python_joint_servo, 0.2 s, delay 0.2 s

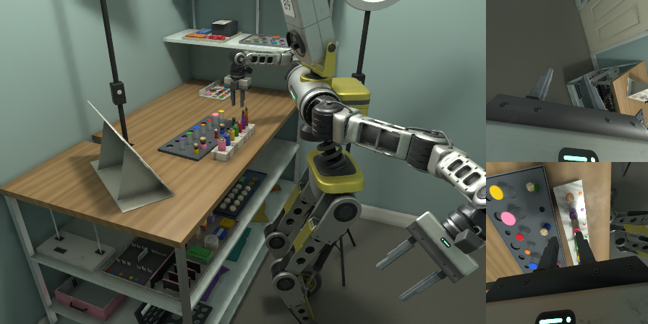R joints 112 105 -105 125 -91 98 -42, 275 -434 967, 0 -1 -100, -89 45 -1, 31. L joints 85 129 -74 50 128 -88 -37, 63 757 1089, 71 4 -70, 45 -80 41, 50. Torso joints 406. Base. Camera 360 1239 1606, -6 -87 -49, -100 7 0
right.servo_j([1.961, 1.824, -1.837, 2.176, -1.593, 1.716, -0.740])
right.gripper.move(0.031)
left.servo_j([1.483, 2.247, -1.289, 0.870, 2.240, -1.532, -0.646])
left.gripper.move(0.050)
torso.move(0.406)
base.move(0.000, 0.000, 0.000)

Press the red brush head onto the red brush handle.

right.servo_j([1.853, 1.552, -1.934, 2.003, -1.607, 1.495, -0.651])
left.servo_j([1.482, 2.247, -1.289, 0.869, 2.240, -1.533, -0.646])
